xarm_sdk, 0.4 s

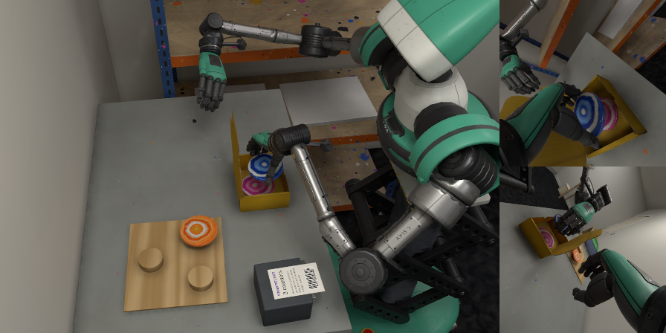R 551 -251 174, 36 35 -87, -30 92 24, 32, tips 15 23 124, 21 70 125, 4 70 125, -12 71 122, -27 73 109. L 416 -62 102, 29 0 -96, -3 100 -1, 90, tips 15 7 124, 21 -98 125, 4 -97 125, -12 -91 121, -27 -92 108. Base. Camera 567 885 1068, -8 -70 -71, -99 11 0
right.set_servo_cartesian([551.1, -251.3, 174.0, 164.3, 25.8, -168.8])
right.set_gripper_position(283)
right.move_thumb(15.3, 23.3, 124.1)
right.move_index(21.0, 70.0, 125.5)
right.move_middle(4.1, 70.4, 125.3)
right.move_ring(-12.4, 70.8, 121.7)
right.move_little(-27.4, 72.9, 109.5)
left.set_servo_cartesian([416.4, -61.6, 101.9, -179.7, 17.0, -178.0])
left.set_gripper_position(794)
left.move_thumb(15.3, 7.4, 124.5)
left.move_index(21.4, -98.1, 125.0)
left.move_middle(4.1, -96.6, 125.3)
left.move_ring(-12.4, -91.2, 121.5)
left.move_little(-27.2, -92.3, 108.1)
base.move(0.0, 0.0, 0.0)

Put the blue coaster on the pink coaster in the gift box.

right.set_servo_cartesian([550.9, -250.9, 174.1, 164.3, 25.8, -168.8])
right.set_gripper_position(285)
right.move_thumb(14.7, 22.5, 124.3)
right.move_index(21.0, 69.8, 125.6)
right.move_middle(4.1, 69.5, 124.9)
right.move_ring(-12.4, 71.5, 121.8)
right.move_little(-27.4, 72.7, 109.5)
left.set_servo_cartesian([417.1, -75.0, 101.5, -179.1, 17.1, -178.6])
left.set_gripper_position(665)
left.move_thumb(15.2, -10.6, 127.4)
left.move_index(21.0, -85.4, 126.9)
left.move_middle(3.7, -90.9, 125.5)
left.move_ring(-12.5, -91.0, 121.5)
base.move(-0.1, 0.0, 0.0)
